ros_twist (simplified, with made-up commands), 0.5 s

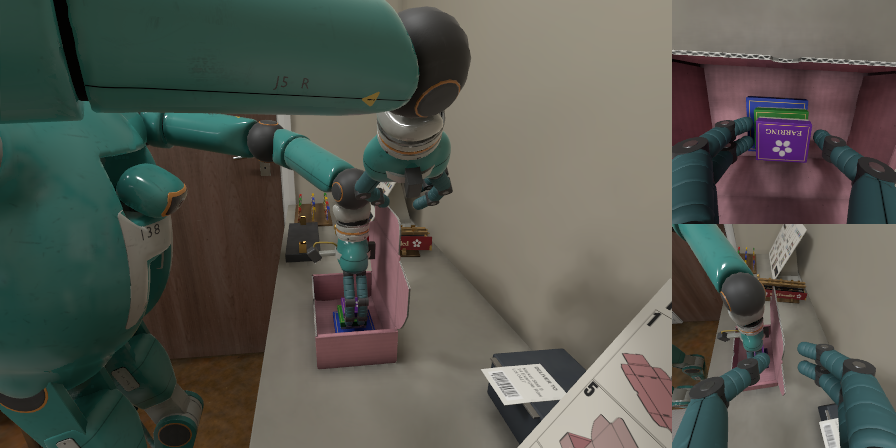R 555 -201 302, 18 76 -63, 98 -12 14, 30, tips 0 -24 146, 12 23 147, -12 23 146. L 505 -64 48, -1 1 -100, -1 100 1, 66, tips 0 41 146, 12 -41 147, -12 -42 146. Base. Camera 430 -646 425, 8 94 -33, 100 -9 -2

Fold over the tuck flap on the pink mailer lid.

right_twist: {linear: {x: 0.000, y: 0.000, z: 0.000}, angular: {x: 0.00, y: 0.00, z: 0.00}}
right_gripper: {position: 0.030}
right_thumb: {thumb_x: 0.000, thumb_y: 0.000, thumb_z: 0.000}
right_index: {index_x: 0.000, index_y: 0.000, index_z: 0.000}
right_middle: {middle_x: 0.000, middle_y: 0.000, middle_z: 0.000}
left_twist: {linear: {x: -0.003, y: 0.000, z: 0.030}, angular: {x: 0.00, y: 0.00, z: 0.00}}
left_gripper: {position: 0.066}
left_thumb: {thumb_x: 0.000, thumb_y: 0.000, thumb_z: 0.000}
left_index: {index_x: 0.000, index_y: 0.007, index_z: 0.000}
left_middle: {middle_x: 0.000, middle_y: 0.005, middle_z: 0.000}
cmd_vel: {linear: {x: 0.000, y: 0.000}, angular: {z: 0.000}}
